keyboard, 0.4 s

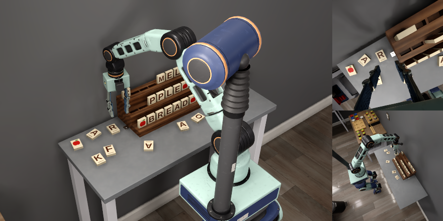R -197 1121 1417, 0 100 -1, 92 0 40, 53. Base. Camera 1245, 0 62 78, 100 0 0

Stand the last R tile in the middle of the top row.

> a31 f57 w13 q9
